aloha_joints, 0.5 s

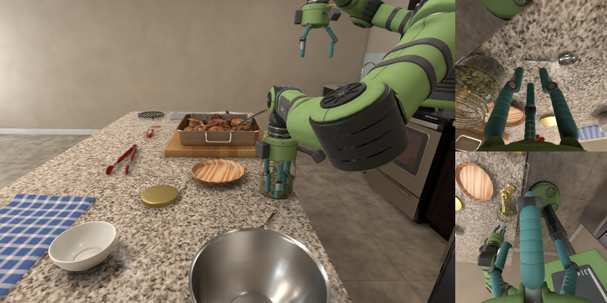R joints 107 15 -79 94 -72 104 -97, 413 1 404, 0 0 -100, 0 -100 0, 102. L joints 3 65 -26 129 57 -90 87, 315 299 84, 0 0 -100, -66 75 0, 32. Torso joints 920. Camera 17 795 403, 65 -67 -36, -72 -69 1
[0.060, 1.134, -0.448, 2.258, 1.001, -1.579, 1.518, 0.32, 1.875, 0.254, -1.380, 1.636, -1.250, 1.809, -1.692, 1.00, 0.920]

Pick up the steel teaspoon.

[0.047, 1.051, -0.508, 2.192, 0.897, -1.552, 1.550, 0.32, 1.875, 0.253, -1.380, 1.635, -1.250, 1.809, -1.692, 1.00, 0.920]
